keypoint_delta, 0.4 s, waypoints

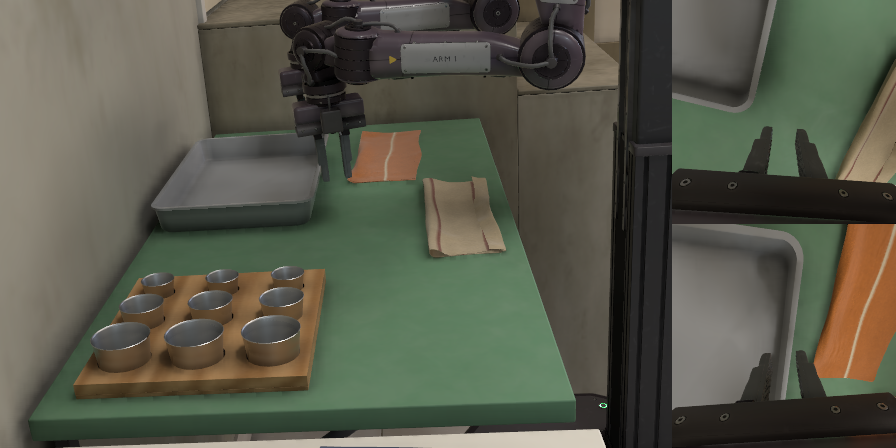R -76 461 1732, 5 100 1, 99 -5 13, 26. L -36 459 1435, 5 100 0, 99 -5 13, 26. Base. Camera 556, -3 36 93, 100 8 0

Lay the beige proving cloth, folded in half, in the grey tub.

R540501471497499502497500498 L528501470497501497496500501 B500500500
